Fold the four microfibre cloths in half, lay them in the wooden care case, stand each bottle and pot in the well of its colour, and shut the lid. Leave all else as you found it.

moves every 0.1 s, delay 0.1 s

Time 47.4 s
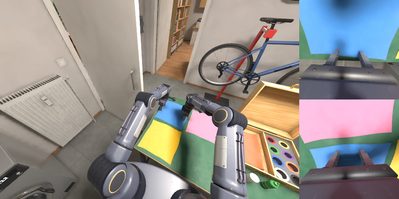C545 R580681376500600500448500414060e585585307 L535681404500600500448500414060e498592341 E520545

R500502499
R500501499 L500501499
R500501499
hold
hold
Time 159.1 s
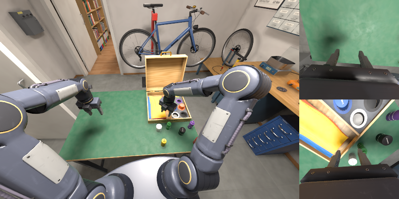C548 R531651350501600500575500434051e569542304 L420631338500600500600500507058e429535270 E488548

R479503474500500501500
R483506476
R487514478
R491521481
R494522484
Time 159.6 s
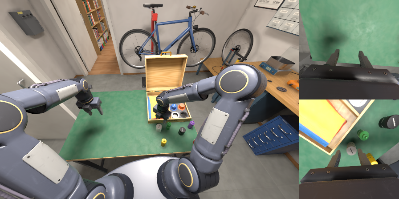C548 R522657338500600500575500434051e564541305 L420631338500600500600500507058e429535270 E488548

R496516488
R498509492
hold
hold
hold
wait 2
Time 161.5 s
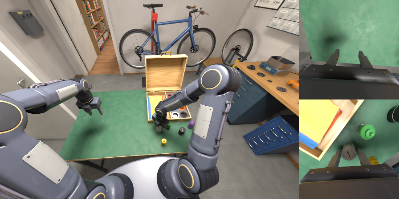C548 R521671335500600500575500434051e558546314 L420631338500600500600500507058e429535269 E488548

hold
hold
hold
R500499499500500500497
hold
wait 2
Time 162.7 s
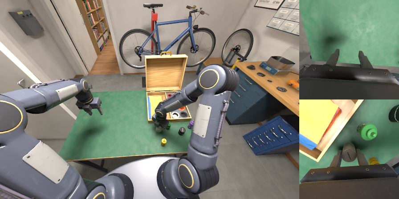C548 R521672335500600500575500434042e558547314 L420631338500600500600500507058e429535270 E488548

hold
hold
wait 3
R500489499
R500477500
R501468500
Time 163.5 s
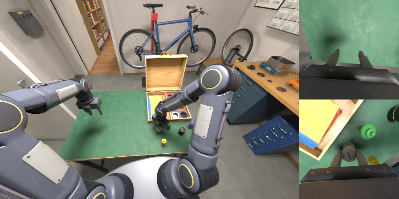C548 R521667335500600500575500434041e560544311 L420631338500600500600500507058e429535269 E488548

R501464503
R504466516
R508473529500500499500
R515485533
R521495530
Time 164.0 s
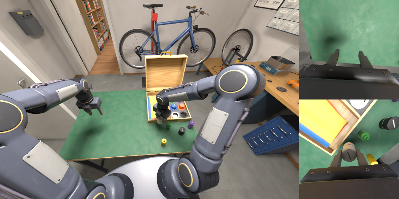C548 R525652345501600500575499434041e566541304 L420631338500600500600500507058e429535270 E488548

R530499529
R536500527501500500500
R539501524
R539503519
R538508514
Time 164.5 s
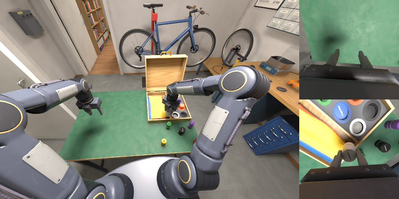C548 R543653360500600500575500434041e573544306 L420631338500600500600500507058e429535269 E488548

R536512511e515510506
R528514506
R521513503
R511507501
hold
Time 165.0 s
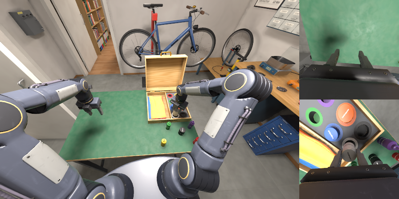C548 R557660363500600500575500434041e578548308 L419631338500600500600500507058e429535269 E488548

hold
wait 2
R499500498
R499502498
R499503498
R500504498
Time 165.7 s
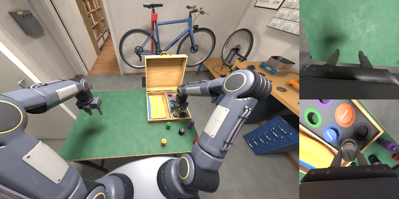C548 R557660363500600500575500434041e578549309 L420631338500600500600500507058e429535270 E488548

R500506499
R500508499
R500510499
R500511499
R500511499
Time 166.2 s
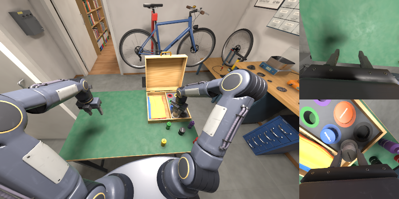C548 R557665363500600500575500434041e578551312 L420631338500600500600500507058e429535269 E488548

R500509499
R500506499
R500503499
hold
hold
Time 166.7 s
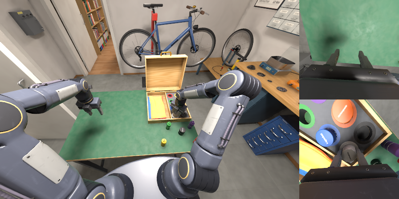C548 R557669363501600500575500434041e578552314 L420631338500600500600500507058e429535270 E488548

R499500499500500500510
hold
hold
hold
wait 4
R500489499
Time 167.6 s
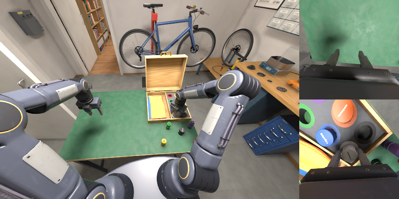C548 R557669363501600500575500434051e577552314 L420631338500600500600500507058e429535269 E488548

R500480498
R501476496
R502477492500500501500
R504480481
R506484468
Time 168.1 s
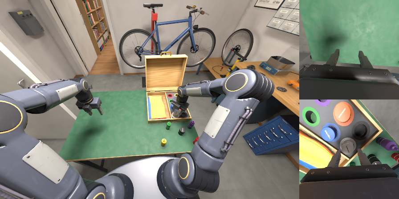C548 R558658359500600500575501434051e578546304 L420631338500600500600500507058e429535269 E488548

R506490461
R507495460
R508499461
R508502461
R506505465
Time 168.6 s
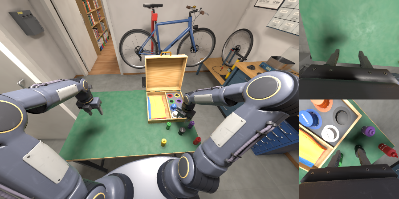C548 R562656339500600501575501434051e579538289 L420631338500600500600500507058e429535270 E488548

R505507470
R503512480
R502516487
R501511494
hold
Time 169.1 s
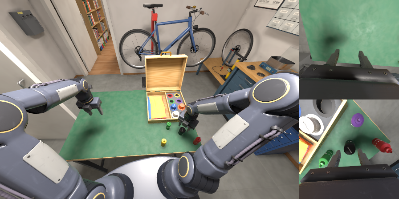C548 R563662329500600500575501434051e580538288 L419631338500600500600500507058e429535270 E488548

hold
hold
R499505499
R499511498
R500514498
R500514499e503508514
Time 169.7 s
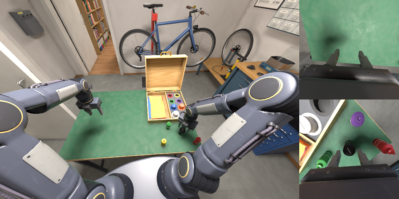C548 R563665329500600500575500434051e580540292 L419631338500600500600500507058e429535270 E488548

R500512498e503508513
R500510498500500499500e501506512
R500507499
R500505499
R500502499
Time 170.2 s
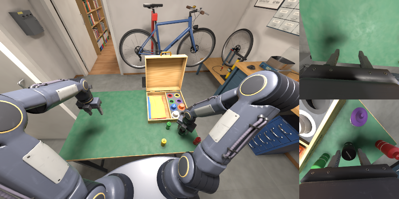C548 R563671328500600500575500434051e581543298 L419631338500600500600500507058e429535270 E488548

hold
hold
R500499499500500500497
hold
hold
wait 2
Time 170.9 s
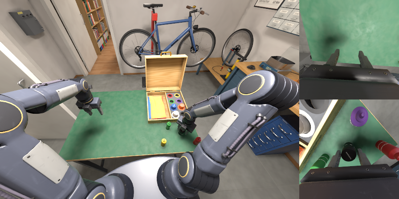C548 R563671328500600500575500434048e580543298 L420631338500600500600500507058e429535270 E488548

R500500499500500500497
hold
R500500499500500500497
hold
R500499499500500500497
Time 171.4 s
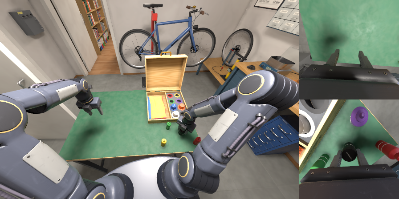C548 R563672328500600500575500434042e580543298 L420631338500600500600500507058e429535270 E488548

hold
hold
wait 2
R500488499
R500476500
R500467501
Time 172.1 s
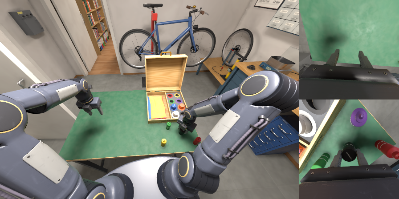C548 R563667328501600500575500434041e580540293 L419631338500600500600500507058e429535270 E488548

R500464505500500501500
R501467518
R503473531
R507485538
R512494540
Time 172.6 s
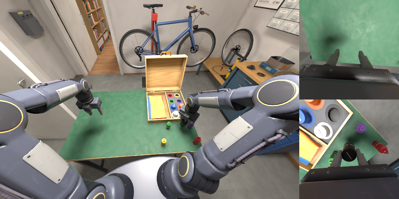C548 R565652341500600500575500434041e580538287 L420631339500600500600500507058e429535270 E488548

R517498542
R519500540
R517503535
R512508528
R507516520
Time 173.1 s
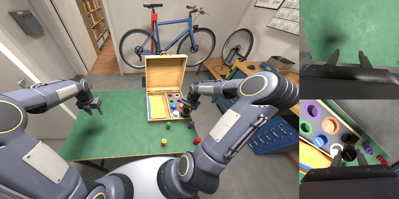C548 R573653361499600499575500434041e582545301 L419631338500600500600500507058e429535270 E488548

R504521512
R502514505
hold
R499499499
hold
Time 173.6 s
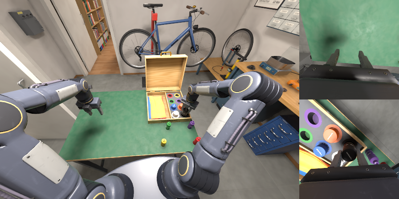C548 R574659364500600500575500434041e583549306 L420631338500600500600500507058e429535269 E488548

hold
R500499499
hold
R500501498
R500502498
R500503498
R500505498
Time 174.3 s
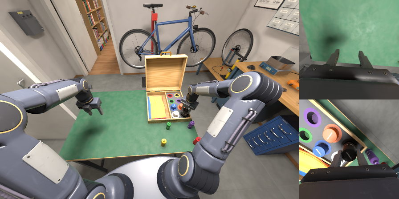C548 R574660364500600500575500434041e583549306 L419631338500600500600500507058e429535269 E488548

R500507499
R500509499
R500511499
R500510499e504507506
R500509499
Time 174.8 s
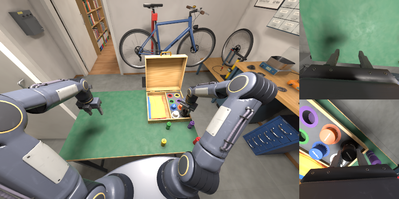C548 R574666364500600500575500434041e584552309 L420631338500600500600500507058e429535269 E488548

R500507499
R500504499
R499502499
hold
hold
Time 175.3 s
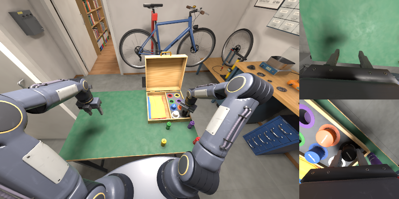C548 R574669364500600500575500434041e584553310 L419631338500600500600500507058e429535269 E488548

hold
R500500499501500500510
hold
hold
hold
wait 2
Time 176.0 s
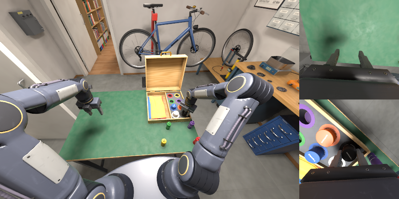C548 R574669364500600500575500434041e584553310 L420631338500600500600500507058e429535270 E488548

hold
hold
hold
hold
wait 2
R499491499
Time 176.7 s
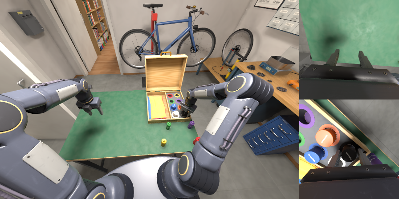C548 R574669364500600501575501434051e584553310 L420631338500600500600500507058e429535269 E488548

R499483499
R499476499
R499474497499500499500
R494473491500502499500
R488474483501503499500
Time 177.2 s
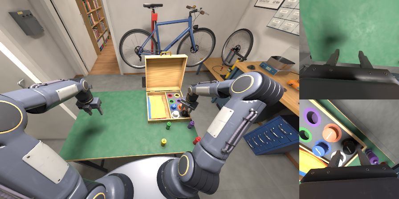C548 R573657363501600500574500433051e583547303 L419631338500600500600500507058e429535269 E488548

R482476473502504498500
R478481467502504498500
R475486466502504498500
R476492467501505498500
R476497469501505499500
